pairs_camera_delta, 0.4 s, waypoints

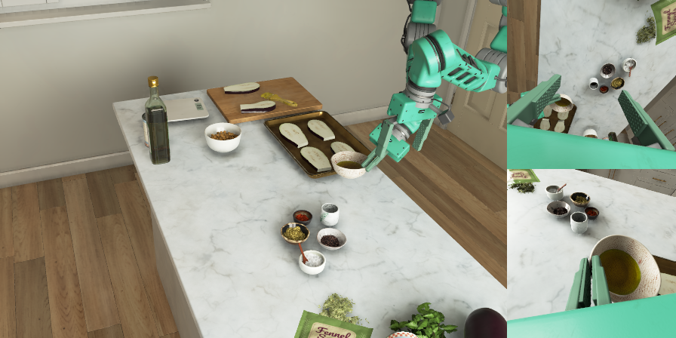R 321 4 1586, -69 72 -6, -69 -63 37, 6. L 346 -51 1285, -14 80 58, -88 16 -44, 104. Base. Camera 960, 2 -84 -55

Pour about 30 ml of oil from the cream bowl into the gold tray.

R: position x=-45 y=-55 z=+80 rotation rx=-1.4 ry=+15.7 rz=+7.9 grip=-5 | L: position x=+0 y=+0 z=+0 rotation rx=-0.1 ry=+0.0 rz=+0.0 | base forward=+0 left=+0 turn_left=+0.0
